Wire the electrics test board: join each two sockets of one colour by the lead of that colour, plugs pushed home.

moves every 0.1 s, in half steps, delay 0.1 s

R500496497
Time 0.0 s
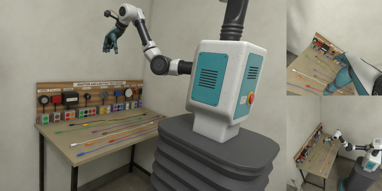C513 R455501509500600501433500574096t515488623i521606624m504606625r487607622l472604602e525510477

Rm500498500
Ri498500500m500481499r500489501l500498501
R501498496i496500500m500456485r500458494l502476507
Ri495500500m502445462r502437467l506446496
Rm502460457r503450448l507439468
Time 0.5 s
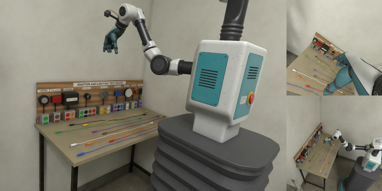C513 R455501509500600500433500574080t515488623i517606624m504560609r488562613l474576609e525510477

Ri498500500m502483469l505462455
Rl501489465
Rm500499494l500500486
Rt500501500i500499500m500500496r500501495l500501494
Rt500512501i500489501
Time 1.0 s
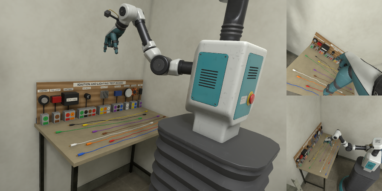C513 R455501509500600500433500574071t515488623i515605624m506543576r490540569l478538562e525510477

R500500497t500514501i500487501
Rt500513499i500485495
Rt500511493i500486487
Rt500513485i500487484
Rt501510484i501490488
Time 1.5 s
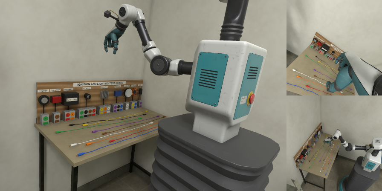C513 R455501509500600500433500574036t515510617i516580613m506544575r490540566l478539560e525510477

Rt501511489i501490495
Rt501511496i501491499
Rt501512499i501495500
R500496494t501509500i501495500
R500494492t500501499i500497499
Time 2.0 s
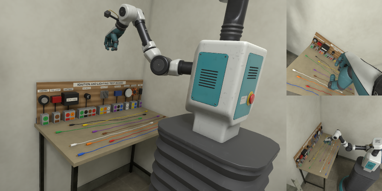C513 R455501509500600500433500574014t517527607i517568608m506544575r490540566l478539560e525510477

Rt500504497i502489495m500500498r500500498l501501498
Rt500499500i500498500m500500499r500500499l500501500
Rt501502500m500500501
Rt501506498i501495499m501500500l500500499
Rt500501501i500501501m500500501r500500501l501500500
